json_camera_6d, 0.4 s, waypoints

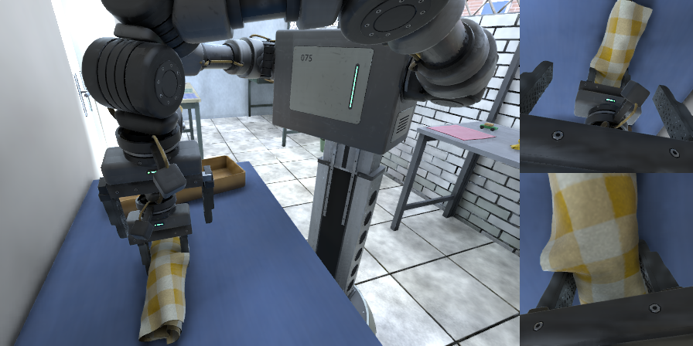R -187 187 529, 3 94 33, -95 13 -27, 60. L -139 71 389, -6 81 58, -95 12 -28, 110. Base. Camera 439, 2 -89 -45
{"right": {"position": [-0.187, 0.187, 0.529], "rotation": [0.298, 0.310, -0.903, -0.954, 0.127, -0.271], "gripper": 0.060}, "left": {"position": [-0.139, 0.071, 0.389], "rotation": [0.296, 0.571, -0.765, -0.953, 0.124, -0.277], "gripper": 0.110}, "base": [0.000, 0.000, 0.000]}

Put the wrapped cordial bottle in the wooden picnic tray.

{"right": {"position": [-0.186, 0.144, 0.508], "rotation": [0.298, 0.307, -0.904, -0.954, 0.124, -0.272], "gripper": 0.050}, "left": {"position": [-0.138, 0.071, 0.388], "rotation": [0.295, 0.577, -0.761, -0.953, 0.123, -0.276], "gripper": 0.110}, "base": [0.000, 0.000, -0.001]}
